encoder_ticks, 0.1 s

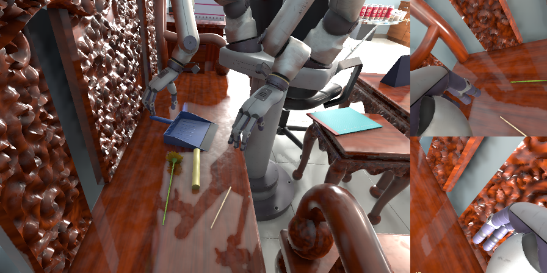R joints -3 56 119 47 -43 -31, 482 -230 238, 0 0 -100, 93 -36 0, 69, tips 17 9 137, 26 94 138, 5 94 138, -16 95 134. L joints -11 50 119 33 -28 -42, 497 133 284, 0 0 -100, -98 22 0, 106, tips 17 12 136, 28 -115 137, 5 -116 138, -18 -116 134. Camera 1071 358 679, -69 -45 -57, -58 82 5
2019,2681,3402,2578,1554,1695,69,17,9,137,26,94,138,5,94,138,-16,95,134,1928,2621,3406,2418,1728,1565,106,17,12,136,28,-115,137,5,-116,138,-18,-116,134

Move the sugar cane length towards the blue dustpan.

1959,2781,3337,2670,1501,1753,53,17,19,137,25,84,138,5,89,138,-16,90,134,1985,2649,3423,2314,1690,1620,106,17,12,136,28,-115,137,6,-116,138,-18,-116,134
